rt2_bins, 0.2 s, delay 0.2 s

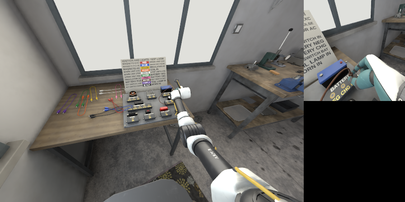R 747 -390 58, 62 33 -71, 51 -86 4, 1, tips 19 36 124, 18 59 127, 6 45 62, -10 43 56, -22 42 51. Base. Camera 98 -10 594, 72 -20 -67, -25 -97 2

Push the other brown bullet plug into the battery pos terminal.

0 128 128 128 128 128 128 230 126 128 128 127 129 128 128 128 132 128 128 131 128 126 131 128 128 128
